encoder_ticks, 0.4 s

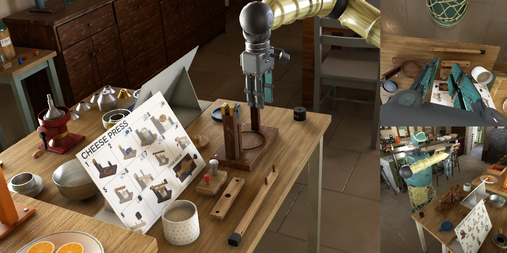R joints 110 24 98 112 113 98 -85, 556 73 1079, 0 0 -100, 6 100 0, 32. Torso joints 513. Camera -75 1129 1681, 57 -67 -48, -79 -60 -11
3294,2323,3168,3324,3333,3162,1075,32,513

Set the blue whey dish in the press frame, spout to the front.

3259,2404,3142,3293,3279,3171,968,32,512
